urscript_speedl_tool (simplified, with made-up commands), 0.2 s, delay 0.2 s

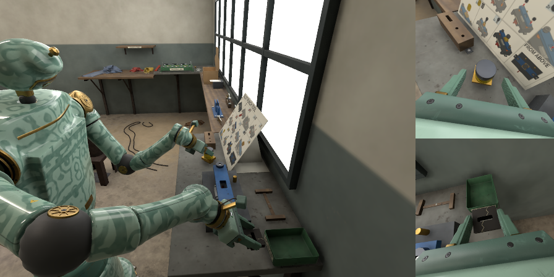R 126 528 420, 75 65 7, 10 -1 -100, 54. L -17 537 906, 49 69 54, 74 1 -67, 78. Base. Camera 615, 0 46 89, 100 0 0

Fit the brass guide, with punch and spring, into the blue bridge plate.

right: speedl(in_tool([0.000, 0.000, 0.000, 0.00, 0.00, 0.00]), a=5)
right: rq_move(154)
left: speedl(in_tool([-0.036, 0.001, 0.131, 0.06, -0.03, 0.00]), a=5)
left: rq_move(84)
set_base([0.000, 0.000, 0.00])
